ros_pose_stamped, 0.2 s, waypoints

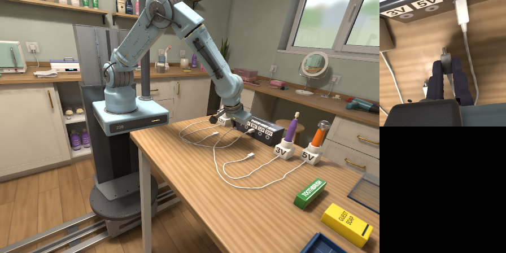R 527 337 57, 1 42 -91, 100 -2 0, 12. Base. Camera 969 -250 366, -72 55 -42, 58 81 8
pose: {position: {x: 0.5268, y: 0.3366, z: 0.0570}, orientation: {x: -0.698, y: -0.683, z: -0.154, w: 0.151}}
gripper: {position: 0.0123}
base: {forward: 0.0000, left: 0.0000, turn_left: 0.000}

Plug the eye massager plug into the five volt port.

pose: {position: {x: 0.5231, y: 0.3662, z: 0.0480}, orientation: {x: -0.695, y: -0.686, z: -0.154, w: 0.151}}
gripper: {position: 0.0000}
